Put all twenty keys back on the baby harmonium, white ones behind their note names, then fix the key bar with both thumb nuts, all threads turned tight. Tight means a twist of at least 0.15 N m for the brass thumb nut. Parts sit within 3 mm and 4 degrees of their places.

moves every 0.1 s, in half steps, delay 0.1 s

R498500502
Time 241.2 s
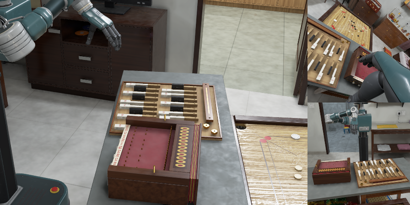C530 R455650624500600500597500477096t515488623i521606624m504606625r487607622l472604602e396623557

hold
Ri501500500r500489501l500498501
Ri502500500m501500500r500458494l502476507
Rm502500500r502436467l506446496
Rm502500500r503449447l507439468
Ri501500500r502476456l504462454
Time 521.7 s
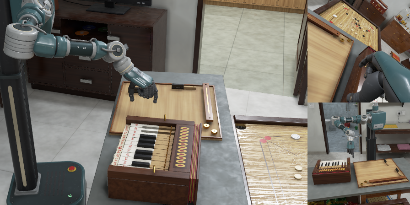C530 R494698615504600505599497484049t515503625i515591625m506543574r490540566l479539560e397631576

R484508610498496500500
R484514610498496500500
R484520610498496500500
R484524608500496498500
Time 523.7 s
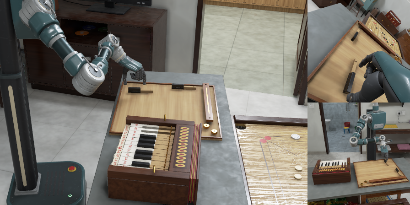C530 R482726700506600500600494495049t515503625i515591625m506543574r490540566l479539560e441684618

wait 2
R498498502
R498504502
R496516501
R494524499502500500500
R496524499
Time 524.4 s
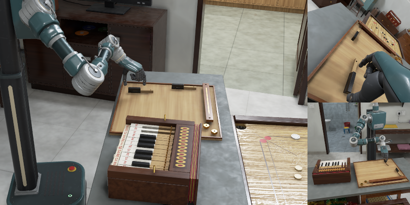C530 R481728700506600501600494495049t515503625i515591625m506543574r490540566l479539560e440685618

R498520498
R498512500
hold
hold
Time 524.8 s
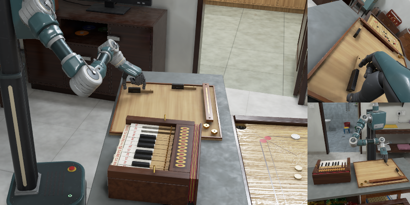C530 R481732699506600502600494495049t515503625i515591625m506543574r490540566l479539560e438686617

R498500502
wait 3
Rt501506500i505495500
Rt502514500i505489501
Ri504489500
Ri502492500
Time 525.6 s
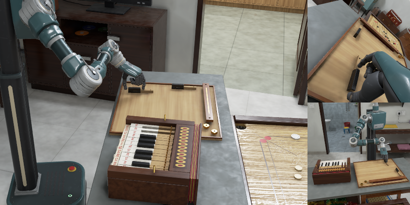C530 R481732700506600502600494495037t516511625i520583626m506543574r490540566l479539560e438686617

Rt500507499i501493499
Rt500510499i501491499
Ri500489499
Ri500487498
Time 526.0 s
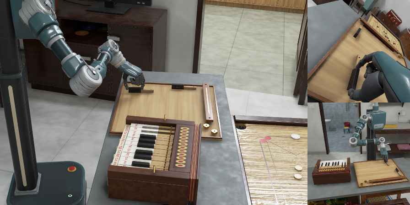C530 R481732700506600502600494495034t516513624i522582626m506543574r490540566l479539560e438686617

Ri499486498
Ri498486498
hold
hold
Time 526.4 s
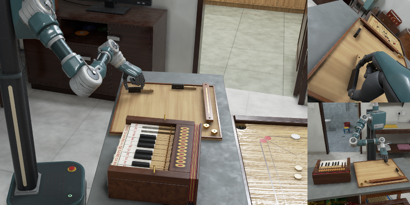C530 R481732700506600502600494495035t515512625i521580625m506543574r490540566l479539560e438686617

R498490502
R498480502
R498466502e509486494
R498458502e511482494
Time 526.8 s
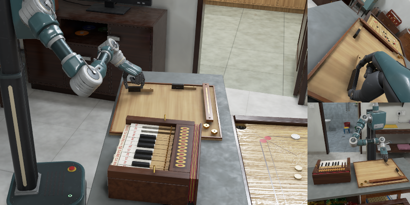C530 R481729700506600502600494495035t515512625i520580625m506543574r490540566l479539560e439685617

R498470500e510486496
hold
hold
R498498502
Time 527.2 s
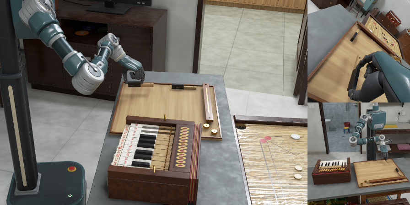C530 R481724699506600501600494495035t515512625i520580625m506543574r490540566l479539560e441683617

R498494502
R498480502
R498464498
R502456477
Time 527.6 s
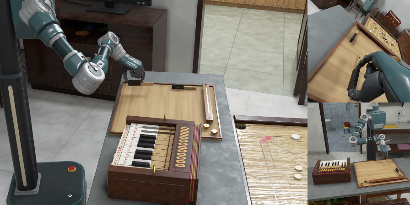C530 R481720699506600501600494495035t515512625i520580625m506543574r490540566l479539560e442682617

R506454452502500500500
R510456427504502499500
R513460411506504499500e457442414
R514466400504504501500e446432410
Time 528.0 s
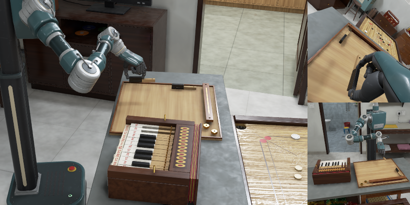C530 R484712685506600504600494494035t515512625i520580625m506543574r490540566l479539560e436673603

R515466396504504501500e437428413
R515466396504504499500e430424421
R513466396504504499500
R513466396504504499500
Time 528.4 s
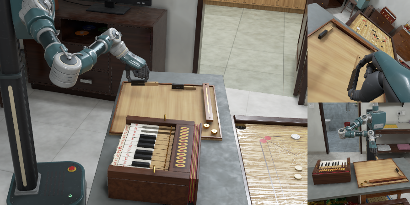C530 R487705663506600507599495491035t515512625i520580625m506543574r490540566l479539560e422657587

R515468396504504499500
R515466396506504499500
R515468396506504501500
R515472396504504501500
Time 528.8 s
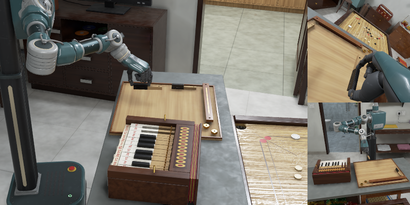C530 R491698640506599511599496488035t515512625i520580625m506543574r490540566l479539560e406641578

R515478394504506499500
R514484392504506499500
R514488392504504499500
R514494392504504499500
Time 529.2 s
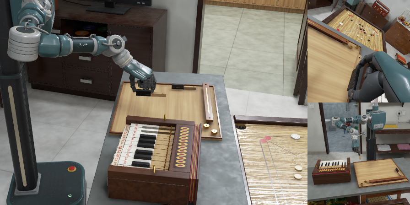C530 R495695617506599514599496484035t515512625i520580625m506543574r490540566l479539560e396630576

R512498392504504499500
R512498392504504501500
R514498392504504501500
R513504398504504499500
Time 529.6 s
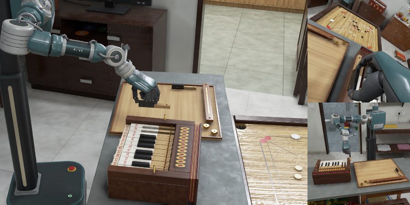C530 R498695594506598518598498481035t515512625i520580625m506543574r490540566l479539560e392626576

R511512409504504499500
R507526434
R503540459
R499542484500500500500
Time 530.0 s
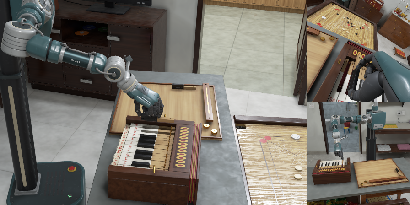C530 R501700578506598520598498479035t515512625i520580625m506543574r490540566l479539560e395629576

R500532498
R496518503
hold
hold
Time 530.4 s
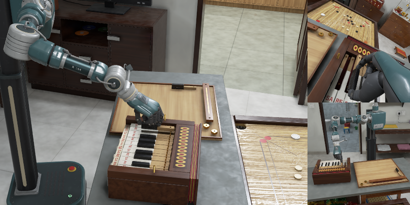C530 R501705578506598520598498479035t515512625i520580625m506543574r490540566l479539560e396630576

hold
R499502504
R499506506
R497506507
R497504505
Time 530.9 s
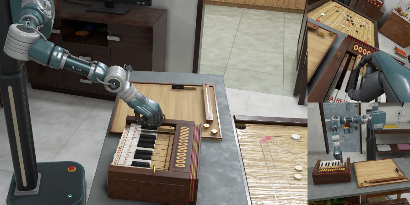C530 R501706578506598520598498479035t515512625i520580625m506543574r490540566l479539560e396631576

R498504502
R500504502
R500504502
R498502502
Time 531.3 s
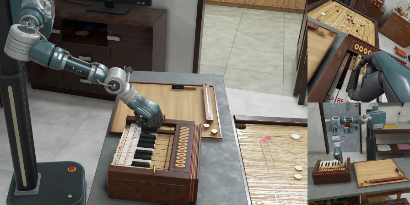C530 R501708578506598520598498479035t515512625i520580625m506543574r490540566l479539560e397631576

hold
hold
hold
R497500505499504496500
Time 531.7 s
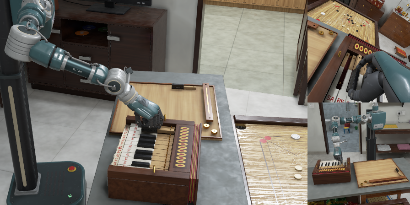C530 R501708578506598520598498479035t515512625i520580625m506543574r490540566l479539560e397631576

R495502505499504492500
R494502503499498494500
R496500499499492496500
R498500498500492498500
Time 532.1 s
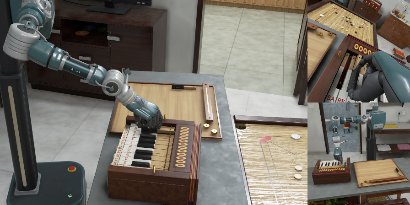C530 R501709578510598520598494480035t515512625i520580625m506543574r490540566l479539560e396630576

R498498498500494498500
hold
R497500505500500500500
R497500509500506500500
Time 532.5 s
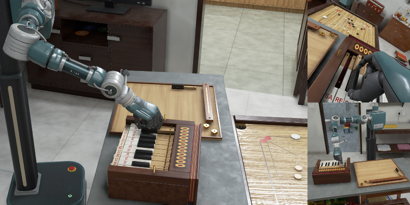C530 R501709577510597520598493482035t516512625i520580625m506543574r490540566l479539560e396631576

R498498511500510500500
R497498509500508498500
R497500505499504496500
R496500501500496498500
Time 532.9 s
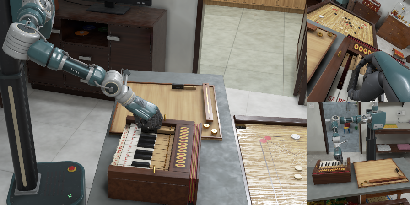C530 R501709578513597519597492477035t515512625i520580625m506543574r490540566l479539560e395630576

R498500498500492498500
R498500498500492498500
R496500499498494498500
R496502503495498497500
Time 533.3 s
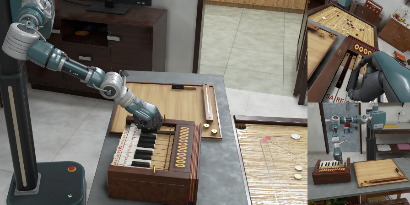C530 R501709577513597520598491482035t516512625i520580625m506543574r490540566l479539560e395630576

R495502507491500495500
R498502512486504502500
R501502516481506509500
R502504514484506513500
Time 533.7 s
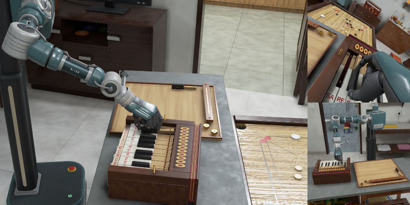C530 R501710578511599510598491481035t516512625i520580625m506543574r490540566l479539560e396630576

R502504510488504510500
R501502506493502507500
R498502502499500506500
hold
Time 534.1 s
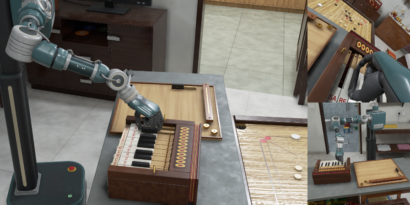C530 R501711579505600505598496479035t516512625i520580625m506543574r490540566l479539560e398632576

hold
hold
Rt501508499i501498500
Rt500503500i500499500
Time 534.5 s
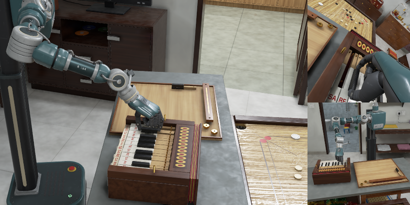C530 R501711579505600505598496480035t516512625i521580625m506543574r490540566l479539560e398632576

R496496503t500499500i499500500
R498490502t500498500i499500500
R499480504t500497500i500501500
R499468506t500497500
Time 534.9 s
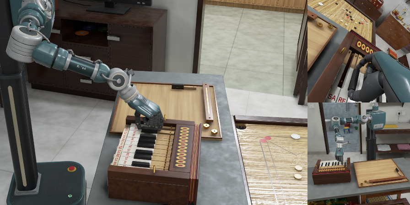C530 R501710579505600505598497480038t516510624i520582625m506543574r490540566l479539560e397632576

R500452514t500494500i500505500
R505442530t500493500i498508500
R513454563t500495500i496507500
R520476594498498500500i496504500
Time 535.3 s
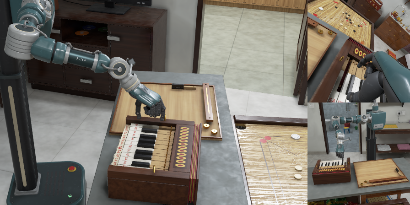C530 R503700585505600505598496480048t515504625i518590626m506543574r490540566l479539560e397631576

R524492609i497501500
R526498609498498498500
R524500609
R523500610500498500500e556548517
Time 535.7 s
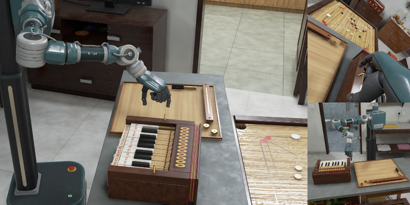C530 R508699608505600503598496481049t515503625i515591626m506543574r490540566l479539560e405640578

R523504612500498500500e563548524
R525506611498498498500
R523514610498498500500
R524518607
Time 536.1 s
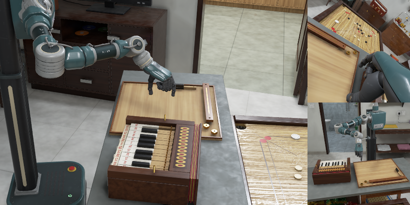C530 R514700631505600503598495483049t515503625i515591626m506543574r490540566l479539560e419651584

R522524608500498500500
R522524608498496498500
R522524606
R522526606e562540565
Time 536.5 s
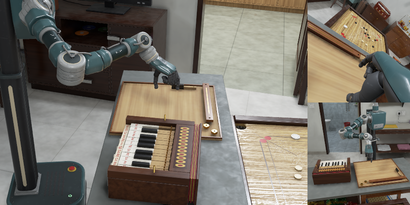C530 R519705654505600502599495485049t515503625i515591626m506543574r490540566l479539560e434663596

R522526606500498500500e560532569
R524524606498498498500
R524526606498498498500
R522526608
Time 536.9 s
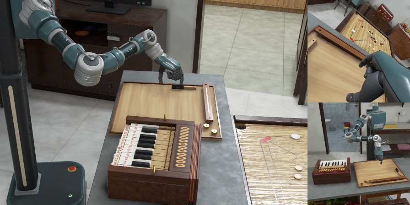C530 R524711677506600501599495486049t515503625i515591626m506543574r490540566l479539560e446670612

R522526606500498500500
R522526606498496498500
R521526602e535512587
R518526596e530506584
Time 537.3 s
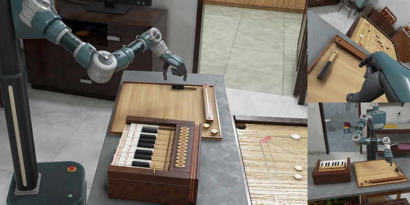C530 R529717699506600500599494488049t515503625i515591626m506543574r490540566l479539560e455675632

R516526581500498498500
R513530563
R506534536
R500532514
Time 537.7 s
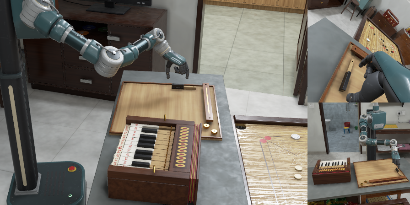C530 R532723712506600499599494489049t515503625i515591626m506543574r490540566l479539560e458677645

R498518500
hold
hold
R496500503
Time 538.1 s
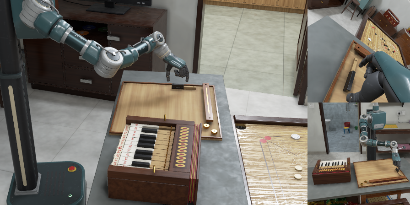C530 R532726712506600500599494489049t515503625i515591626m506543574r490540566l479539560e457678645

hold
hold
R500510500
R502520500502500500500
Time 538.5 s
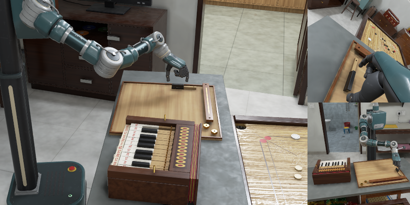C530 R532727712506600500599494489049t515503625i515591626m506543574r490540566l479539560e457678645

R502526500
R500522502
R498516502
hold
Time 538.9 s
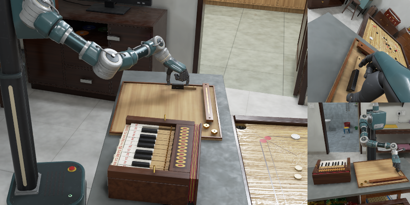C530 R533731712506600501599494489049t515503625i515591626m506543574r490540566l479539560e456680646

R498502500
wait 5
R498498500
hold
hold
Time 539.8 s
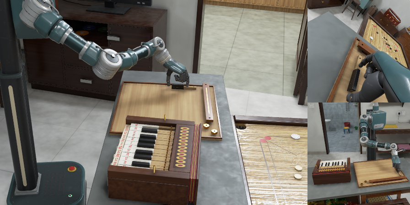C530 R533732712506600501599494489049t515503625i515591626m506543574r490540566l479539560e456680646

hold
Rt502514500i506489501
hold
Ri504491500
Rt500507499i501494499
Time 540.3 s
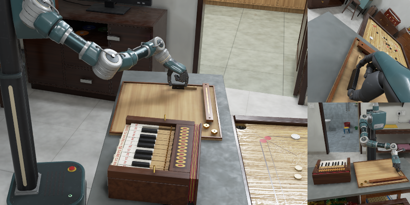C530 R533732712506600501599494489035t517513625i521583626m506543574r490540566l479539560e456680646

Rt499510499
Rt499511499i500491499
Ri500488499
Rt501509499i500487499
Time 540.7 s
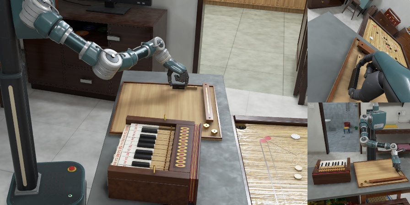C530 R533732712506600501599494489034t515514624i522583626m506543574r490540566l479539560e456680646

hold
hold
R498490500
R498480500
R498464502
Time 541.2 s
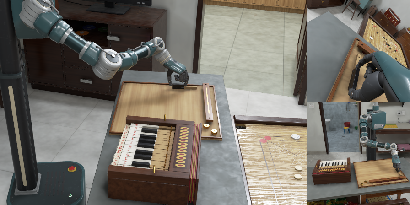C530 R533731712506600501599494489034t515513624i522581626m506543574r490540566l479539560e456680646

R498458502
R498468502
hold
hold
